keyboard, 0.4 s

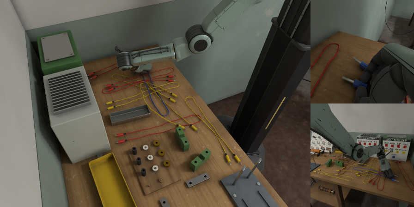R -98 824 1007, -23 87 43, 88 0 48, 2, tips 22 40 129, 24 69 131, 8 52 90, -13 48 80. Base. Camera 827, 0 74 67, 100 1 0

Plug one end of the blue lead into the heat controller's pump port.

> x2 thumb 1 7 -4 index 2 -9 -4 middle 0 0 -3 ring 0 0 -4
